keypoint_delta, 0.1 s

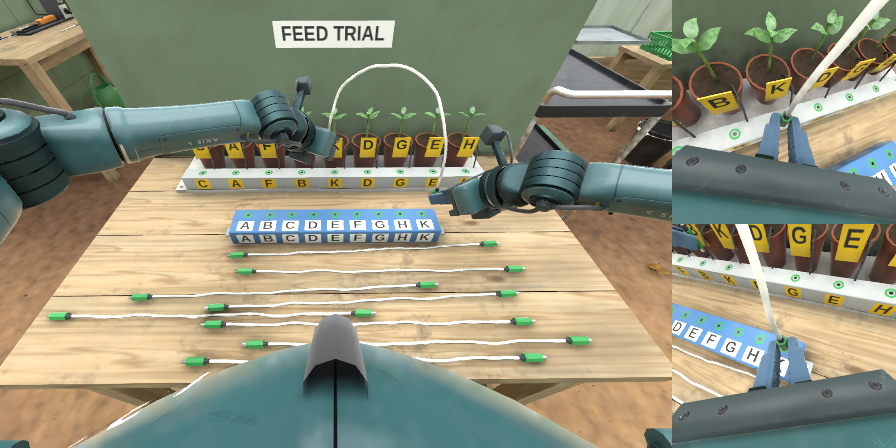R 207 377 413, -36 70 61, 86 0 51, 11. L -22 353 538, 36 70 62, 87 -1 -49, 11. Base. Head 0 48. Camera 482, 0 74 67, 100 0 0

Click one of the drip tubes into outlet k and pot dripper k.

R496509507510500506490500494 L507521516488500506508500494 B500500500 E500499
